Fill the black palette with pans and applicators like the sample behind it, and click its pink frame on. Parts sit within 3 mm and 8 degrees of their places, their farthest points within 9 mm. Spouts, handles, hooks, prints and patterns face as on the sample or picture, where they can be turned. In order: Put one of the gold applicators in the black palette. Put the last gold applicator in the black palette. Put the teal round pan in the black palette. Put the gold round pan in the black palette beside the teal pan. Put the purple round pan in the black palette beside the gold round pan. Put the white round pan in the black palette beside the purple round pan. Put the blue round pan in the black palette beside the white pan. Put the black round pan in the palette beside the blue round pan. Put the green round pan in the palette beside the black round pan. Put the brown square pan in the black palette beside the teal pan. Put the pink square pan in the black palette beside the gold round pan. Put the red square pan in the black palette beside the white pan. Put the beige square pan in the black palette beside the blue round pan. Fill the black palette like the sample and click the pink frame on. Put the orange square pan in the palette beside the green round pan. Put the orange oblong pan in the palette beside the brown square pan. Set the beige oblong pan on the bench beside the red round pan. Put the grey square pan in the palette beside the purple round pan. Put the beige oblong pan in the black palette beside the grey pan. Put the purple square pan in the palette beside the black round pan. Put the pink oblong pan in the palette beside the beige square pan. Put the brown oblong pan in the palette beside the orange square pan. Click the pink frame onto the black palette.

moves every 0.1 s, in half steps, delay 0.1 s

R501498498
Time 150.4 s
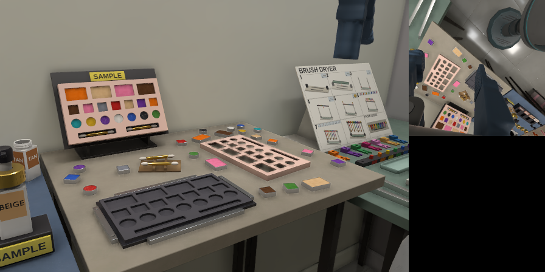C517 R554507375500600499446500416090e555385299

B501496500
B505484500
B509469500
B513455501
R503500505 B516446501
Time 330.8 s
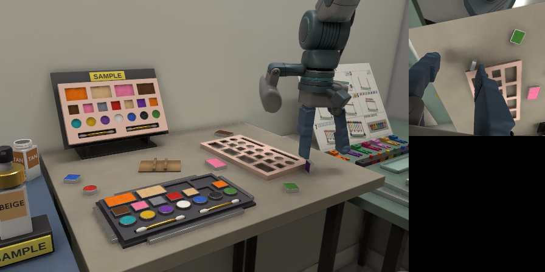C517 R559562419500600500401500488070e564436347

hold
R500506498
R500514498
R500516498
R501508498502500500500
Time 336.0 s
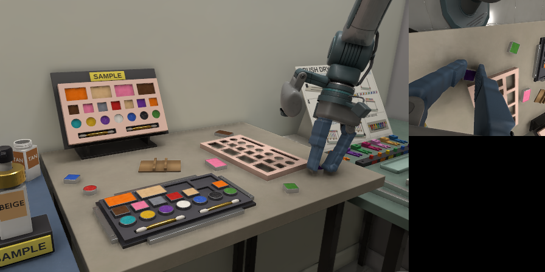C517 R562569416476594476404473489021e572443360

hold
R501498496
hold
R501490498
R500480498
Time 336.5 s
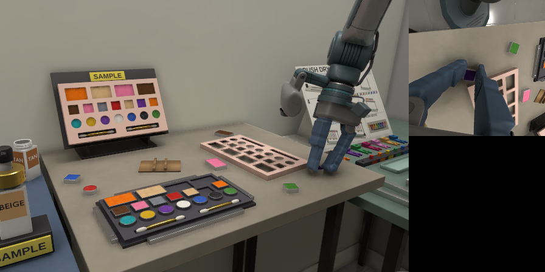C517 R562569416476594476404473489021e572443360

R495472495500494500500
R490468492500488500500
R478468487500476500500
R469474483500466500500
R462484480500460500500
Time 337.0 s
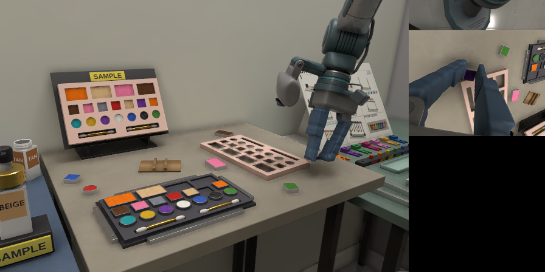C517 R559562414479594474406473478021e570441357

R462492480500458500500
R464496478498458500500
R464498478498460500500
R464498480500460502500
R462498480500460502500
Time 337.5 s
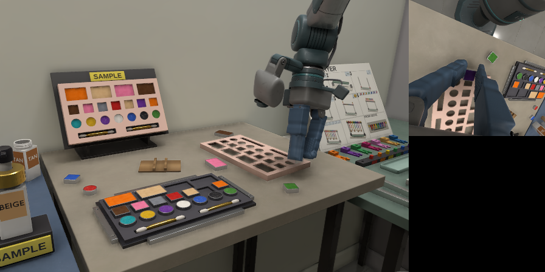C517 R550561410490594468420473446021e563441356

R464498480500460500500
R462498478500460500500
R464498478500460500500
R464496478500460502500
R464498480500460500500
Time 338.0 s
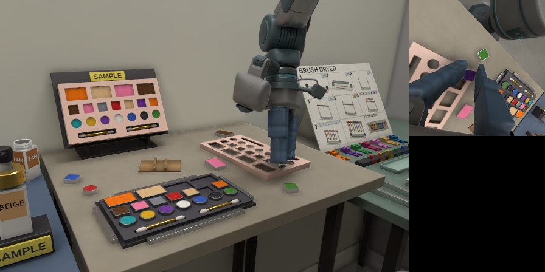C517 R540561405502594467445473421021e556440354

R462498480500460500500
R462498480500460500500
R464496480500460502500
R464496480500460502500
R464496480500460500500
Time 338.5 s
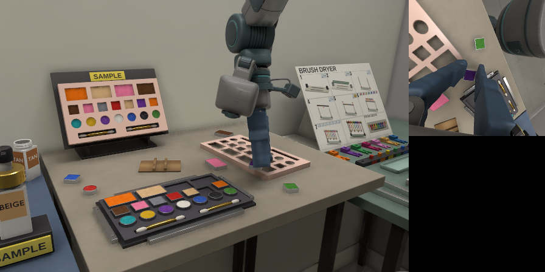C517 R531561400513594469476473407021e550440351

R464498480500460500500
R464498478500460500500
R464498478500460500500
R462498480500460500500
R464498480500460502500
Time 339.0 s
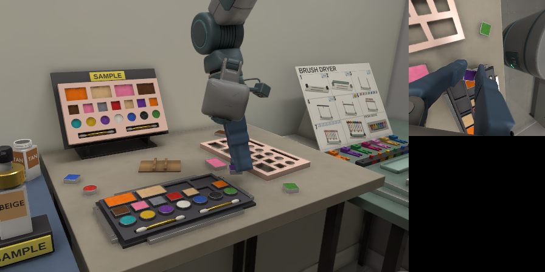C517 R521561396524594476510473404021e543439347

R464498480500460502500
R464502480500460502500
R464508480500460500500
R469510483500466500500
R476510485500474500500
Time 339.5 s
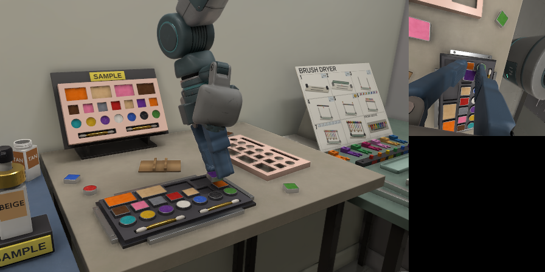C517 R512562391530594486544473414021e538439343

R485506489500482500500
R490504492500488500500
hold
R500500498
hold
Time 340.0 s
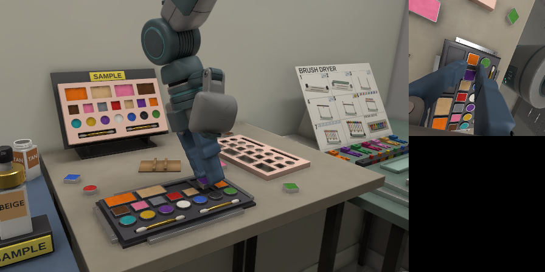C517 R509564389532594489553473420021e535440342

hold
R501502498
R501506496
R503508495
R501508496
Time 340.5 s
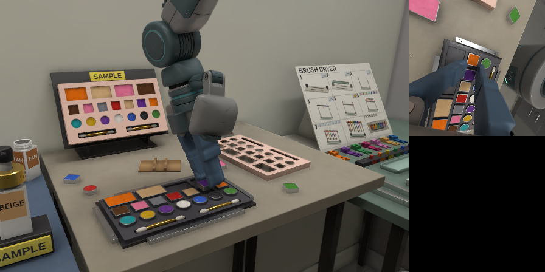C517 R509565389532594489553473420021e534440342

R501506498
R500504498
hold
hold
hold
R501498498500500500510
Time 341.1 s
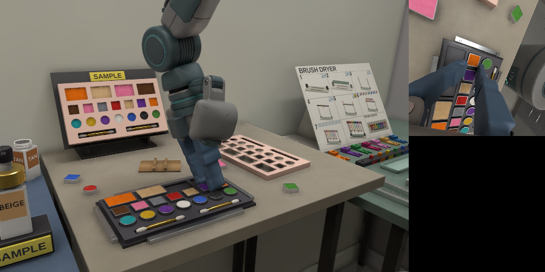C517 R509567389532594489553473420021e534440343

R501498498500500500504
hold
hold
hold
hold
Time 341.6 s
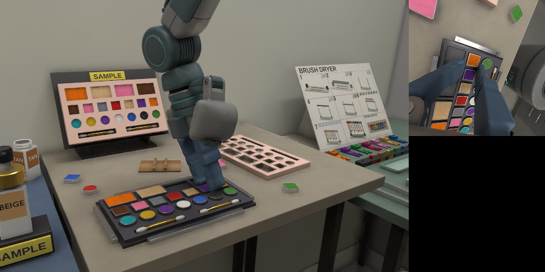C517 R509567389532594489553473420025e534440343

R500494498
R500488498
R501478504501502504528
R504470516498502509500
R504470536496504517500
R504480561494508526500
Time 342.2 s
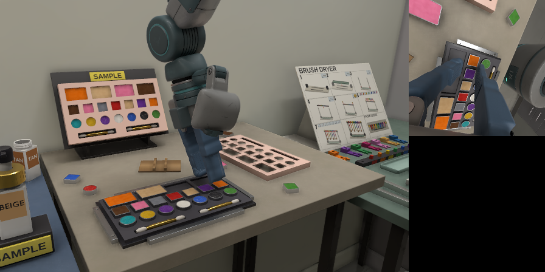C517 R509562391528595488554474420039e536439342

R504496577492512535500
R507510583493512539500
R506514577494512536500
R505512565497510530500
R503506547499508523500
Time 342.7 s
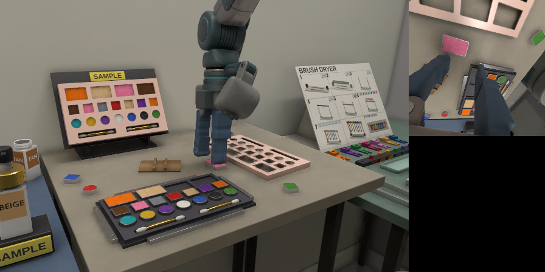C517 R510563411498598480552484416053e543442353

R503504528499506515500
R501502512500504508500
hold
hold
hold
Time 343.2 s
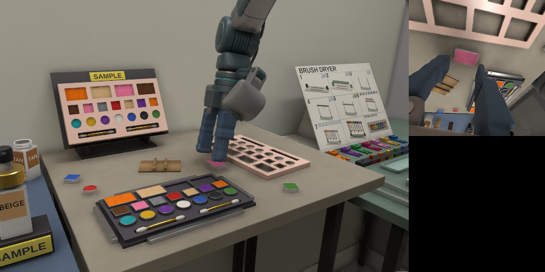C517 R510565416488597479550488414053e546445358

hold
R500506500
R500514500500498500500
R500516500
R500512498
R501506498
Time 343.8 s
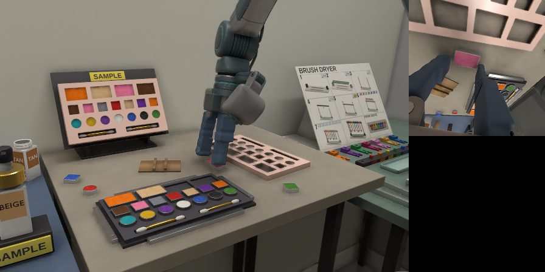C517 R510567417488597479551488415053e545446360

R501502498
hold
R500498498502500500490
hold
hold
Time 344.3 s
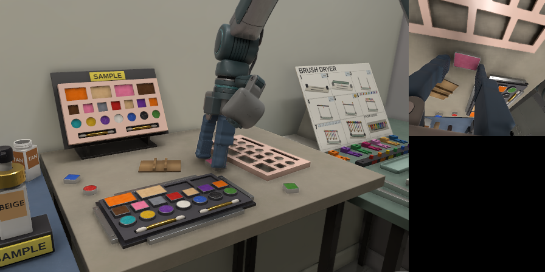C517 R510569417488597480551488415051e545446360

hold
R501498496500500500495
hold
hold
hold
R500490498
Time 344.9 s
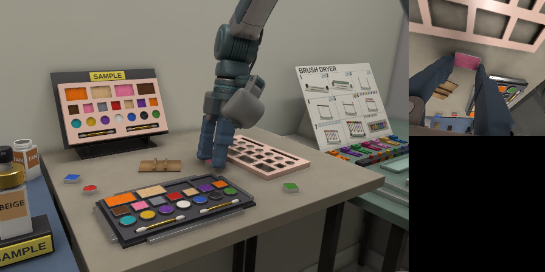C517 R510569417488597480551488415046e545446360

R500482498
R499470494500504500500
R496466491500512500500
R488468484500522500500
R481474480500532500500
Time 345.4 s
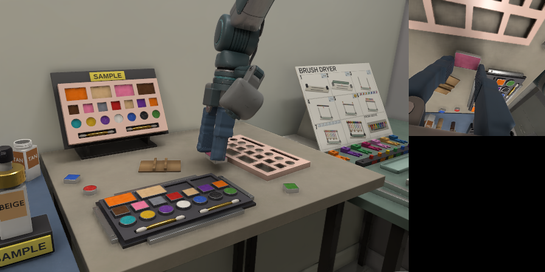C517 R509563416487597480546488412046e546444357

R478484476500536500500
R478490474500538502500
R478496474500538502500
R478496476500538502500
R478498476498538500500
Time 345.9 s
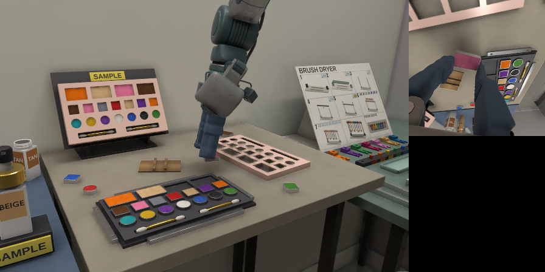C517 R504561410482597486515489402046e547440351

R478498476498538500500
R478498476500538500500
R479498474500538500500
R479496474500538502500
R478496476500538502500
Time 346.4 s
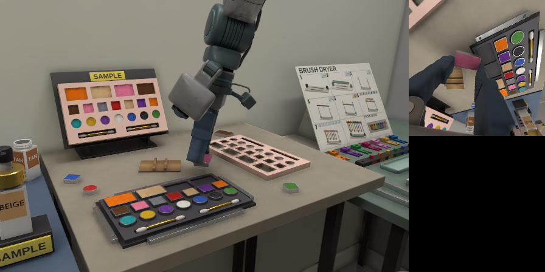C517 R498561405478597492482488402046e546437345

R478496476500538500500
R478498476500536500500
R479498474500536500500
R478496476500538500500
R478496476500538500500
